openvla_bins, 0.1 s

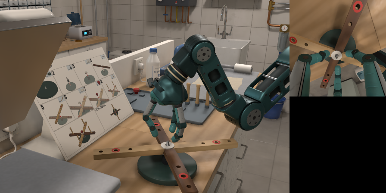R 63 99 829, -2 94 33, 100 1 3, 50, tips 0 -33 152, 29 16 152, -29 17 152. Base. Camera 481, 1 -94 -33

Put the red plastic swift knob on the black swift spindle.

124 119 145 132 136 135 87 128 128 128 128 128 128 128 128 128 128 128 128
